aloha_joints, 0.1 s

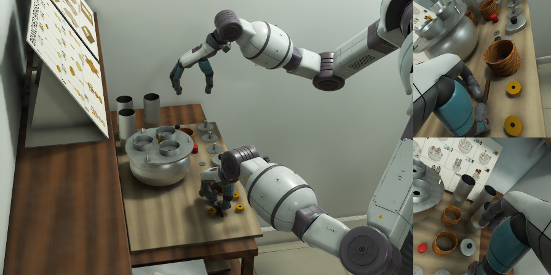R joints 41 34 -15 108 32 -88 20, 716 -291 205, -1 0 -100, 100 6 -1, 78, tips 21 9 153, 34 107 155, 9 108 155. L joints 38 42 -46 111 41 -60 7, 592 108 20, 0 1 -100, -75 67 0, 3, tips 24 -43 133, 26 -78 136, 9 -54 92. Torso joints 539. Base. Camera 452 1608 1174, 10 -85 -52, -99 -12 1
[0.655, 0.727, -0.798, 1.939, 0.723, -1.040, 0.125, 0.02, 0.024, -0.043, 0.133, 0.026, -0.078, 0.136, 0.009, -0.054, 0.092, 0.721, 0.595, -0.265, 1.890, 0.554, -1.538, 0.344, 0.66, 0.021, 0.009, 0.153, 0.034, 0.107, 0.155, 0.009, 0.108, 0.155, 0.539, 0.000, 0.000, 0.000]

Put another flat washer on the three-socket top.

[0.664, 0.732, -0.793, 1.958, 0.732, -1.060, 0.132, 0.00, 0.024, -0.044, 0.132, 0.027, -0.073, 0.134, 0.009, -0.053, 0.089, 0.720, 0.596, -0.265, 1.892, 0.555, -1.539, 0.344, 0.66, 0.021, 0.009, 0.153, 0.034, 0.107, 0.155, 0.010, 0.108, 0.155, 0.539, 0.000, 0.000, 0.000]
